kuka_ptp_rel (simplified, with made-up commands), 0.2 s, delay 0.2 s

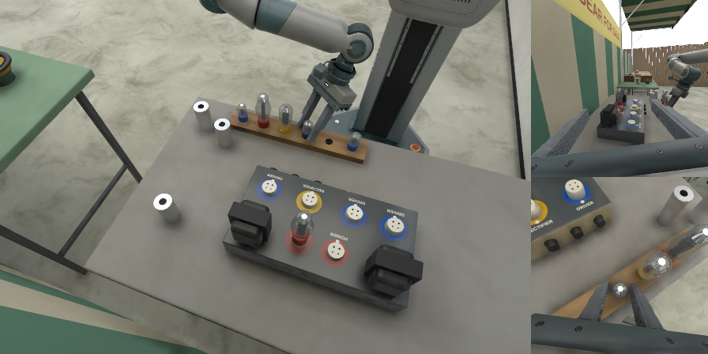R joints 84 35 -108 133 -124 95 -43, 493 -193 43, 33 -23 -92, -57 -82 0, 43. L joints 31 40 4 82 117 -83 125, 660 340 253, 32 -94 -7, -94 -33 11, 128. Torso joints 650. Base. Camera 1045 -39 701, -47 -25 -85, -44 90 -2

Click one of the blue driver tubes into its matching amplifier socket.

R: PTP_REL {A1 0.02, A2 -0.09, A3 0.03, A4 -0.11, A5 0.16, A6 0.02, A7 -0.05}
R: GRIP(2.6)
